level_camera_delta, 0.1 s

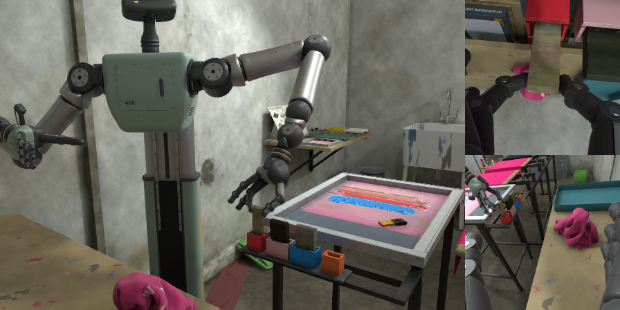R -459 167 943, 89 17 -42, -44 8 -90, 126, tips 0 -75 145, 23 74 147, 0 74 147, -23 74 147. L 63 343 952, -43 77 -47, 77 3 -64, 24, tips 0 23 144, 23 -78 145, 0 -19 146, -23 -78 145. Base. Camera 1327, 0 20 98, 100 2 0

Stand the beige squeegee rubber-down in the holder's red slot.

R500500500500500500500 L499505500500500499485t500476490i500499500m500536481r500499500 B500500500
